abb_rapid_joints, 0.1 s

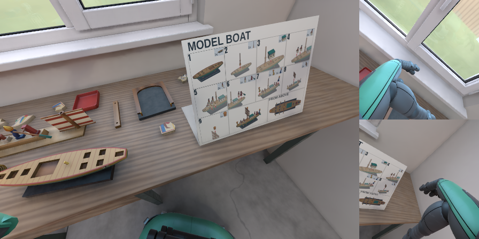R joints 85 101 -12 130 93 -85 33, 418 -341 348, 33 -11 -94, 94 1 33, 96, tips 15 -12 123, 21 106 124, 4 106 125, -13 107 122, -28 104 102. L joints 71 74 -3 124 61 -89 125, 543 340 392, 80 -49 -33, -45 -87 20, 96, tips 15 11 123, 24 -104 124, 6 -105 125, -10 -40 66, -22 -39 59. Torso joints 107. Base. Camera 225 17 366, 61 16 -77, 18 -98 -6
T_ROB_R: MoveAbsJ [85.3,100.5,-11.6,129.7,93.4,-85.2,33.2], vmax, fine, tool0;
T_ROB_R: g_MoveTo 96.0;
T_ROB_R: Set_thumb [15.0,-12.1,123.1];
T_ROB_R: Set_index [21.1,105.7,124.2];
T_ROB_R: Set_middle [4.0,106.3,125.3];
T_ROB_R: Set_ring [-12.5,106.7,121.6];
T_ROB_R: Set_little [-28.1,104.4,102.2];
T_ROB_L: MoveAbsJ [71.2,74.2,-2.6,124.3,61.1,-88.8,124.6], vmax, fine, tool0;
T_ROB_L: g_MoveTo 96.0;
T_ROB_L: Set_thumb [15.0,11.2,123.0];
T_ROB_L: Set_index [23.6,-104.3,124.4];
T_ROB_L: Set_middle [5.9,-105.3,125.3];
T_ROB_L: Set_ring [-10.3,-40.1,66.3];
T_ROB_L: Set_little [-21.7,-38.8,59.5];
Set_torso [106.8];
Set_base [0.0,0.0,0.0];

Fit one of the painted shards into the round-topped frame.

T_ROB_R: MoveAbsJ [85.2,100.5,-11.5,129.7,93.3,-85.3,33.3], vmax, fine, tool0;
T_ROB_R: Set_thumb [14.9,-12.0,123.1];
T_ROB_L: MoveAbsJ [73.8,78.3,-7.8,120.4,60.6,-94.1,113.7], vmax, fine, tool0;
T_ROB_L: Set_thumb [15.0,12.0,123.1];
T_ROB_L: Set_index [23.7,-104.4,124.3];
T_ROB_L: Set_middle [5.9,-105.1,125.3];
T_ROB_L: Set_ring [-10.4,-40.2,67.0];
T_ROB_L: Set_little [-21.5,-38.8,59.3];
Set_base [0.1,-0.1,0.0];
